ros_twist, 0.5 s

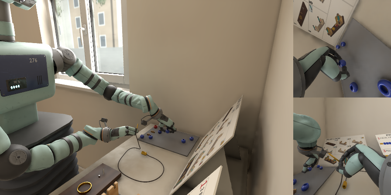R 457 158 895, 69 61 -39, 70 -45 55, 0, tips 14 32 90, 16 43 92, 5 38 52. L 577 313 835, 2 40 -92, -100 6 0, 8, tips 14 -24 90, 15 -54 91, 5 -36 58. Base. Camera 658 -462 1242, -24 93 -27, 97 24 0

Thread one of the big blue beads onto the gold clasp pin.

right_twist: {linear: {x: 0.000, y: 0.000, z: 0.000}, angular: {x: 0.00, y: 0.00, z: 0.00}}
right_gripper: {position: 0.000}
right_thumb: {thumb_x: 0.000, thumb_y: 0.000, thumb_z: 0.000}
right_index: {index_x: 0.000, index_y: 0.000, index_z: 0.000}
right_middle: {middle_x: 0.000, middle_y: 0.000, middle_z: 0.000}
left_twist: {linear: {x: -0.109, y: -0.073, z: 0.100}, angular: {x: -0.60, y: 0.02, z: 0.21}}
left_gripper: {position: 0.000}
left_thumb: {thumb_x: -0.001, thumb_y: -0.003, thumb_z: 0.000}
left_index: {index_x: 0.000, index_y: 0.002, index_z: -0.001}
left_middle: {middle_x: 0.000, middle_y: 0.000, middle_z: -0.008}
cmd_vel: {linear: {x: 0.000, y: 0.000}, angular: {z: 0.000}}
